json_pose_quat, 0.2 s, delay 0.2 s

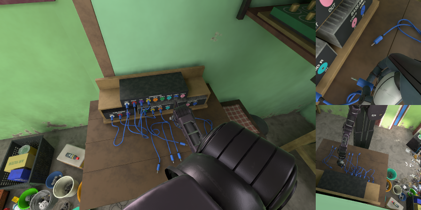R 355 -373 58, 59 25 -77, -41 -73 -54, 1, tips 15 30 90, 15 50 92, 6 38 53, -8 36 47, -18 35 43. Base. Head -41 54. Camera 105 -50 744, 45 -38 -81, -65 -76 0
{"arm": {"position": [0.355, -0.373, 0.058], "rotation": [0.220, -0.895, 0.292, -0.255], "gripper": 0.001, "thumb": [0.015, 0.030, 0.090], "index": [0.015, 0.050, 0.092], "middle": [0.006, 0.038, 0.053], "ring": [-0.008, 0.036, 0.047], "little": [-0.018, 0.035, 0.043]}, "base": [0.000, 0.000, 0.000], "head": [-0.711, 0.940]}

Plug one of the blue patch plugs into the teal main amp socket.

{"arm": {"position": [0.401, -0.388, 0.038], "rotation": [0.227, -0.877, 0.329, -0.266], "gripper": 0.000, "thumb": [0.016, 0.039, 0.086], "index": [0.016, 0.042, 0.088], "middle": [0.006, 0.037, 0.053], "ring": [-0.008, 0.037, 0.047], "little": [-0.018, 0.034, 0.043]}, "head": [-0.710, 0.940]}
